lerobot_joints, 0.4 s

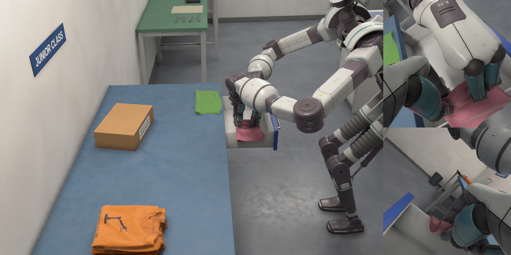R joints 83 37 -77 113 73 -34 -27, 589 129 785, 18 35 -92, -1 94 35, 0, tips 21 47 153, 29 68 154, 5 63 156. L joints 94 43 -75 103 81 -77 -34, 668 131 788, 0 33 -94, 0 94 33, 0, tips 21 -46 154, 30 -64 155, 5 -60 154. Torso joints 393. Base. Camera 835 2038 1892, 4 -86 -51, -100 -2 -4
{"right_j1.pos": 83.3, "right_j2.pos": 36.7, "right_j3.pos": -76.8, "right_j4.pos": 112.9, "right_j5.pos": 72.5, "right_j6.pos": -34.5, "right_j7.pos": -27.1, "right_grip.pos": 0, "right_thumb_x.pos": 20.9, "right_thumb_y.pos": 47.3, "right_thumb_z.pos": 153.4, "right_index_x.pos": 28.9, "right_index_y.pos": 67.5, "right_index_z.pos": 153.6, "right_middle_x.pos": 5.1, "right_middle_y.pos": 62.8, "right_middle_z.pos": 155.6, "left_j1.pos": 94.3, "left_j2.pos": 43.5, "left_j3.pos": -74.6, "left_j4.pos": 102.7, "left_j5.pos": 81.1, "left_j6.pos": -76.5, "left_j7.pos": -34.4, "left_grip.pos": 0, "left_thumb_x.pos": 20.9, "left_thumb_y.pos": -46.1, "left_thumb_z.pos": 153.5, "left_index_x.pos": 29.9, "left_index_y.pos": -63.7, "left_index_z.pos": 155.2, "left_middle_x.pos": 5.3, "left_middle_y.pos": -59.9, "left_middle_z.pos": 154.0, "t1.pos": 393.4, "forward.pos": 0.0, "left.pos": 0.0, "turn_left.pos": 0.0}

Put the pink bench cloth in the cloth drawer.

{"right_j1.pos": 81.3, "right_j2.pos": 38.3, "right_j3.pos": -77.5, "right_j4.pos": 111.6, "right_j5.pos": 75.3, "right_j6.pos": -32.0, "right_j7.pos": -32.4, "right_grip.pos": 0, "right_thumb_x.pos": 24.7, "right_thumb_y.pos": 74.2, "right_thumb_z.pos": 142.8, "right_index_x.pos": 28.8, "right_index_y.pos": 54.6, "right_index_z.pos": 147.4, "right_middle_x.pos": 6.2, "right_middle_y.pos": 52.2, "right_middle_z.pos": 150.0, "left_j1.pos": 92.6, "left_j2.pos": 41.5, "left_j3.pos": -75.4, "left_j4.pos": 101.3, "left_j5.pos": 78.9, "left_j6.pos": -75.0, "left_j7.pos": -33.9, "left_grip.pos": 0, "left_thumb_x.pos": 24.5, "left_thumb_y.pos": -73.9, "left_thumb_z.pos": 142.2, "left_index_x.pos": 28.1, "left_index_y.pos": -43.3, "left_index_z.pos": 146.6, "left_middle_x.pos": 6.5, "left_middle_y.pos": -52.0, "left_middle_z.pos": 149.7, "t1.pos": 393.4, "forward.pos": 0.0, "left.pos": 0.0, "turn_left.pos": 0.0}
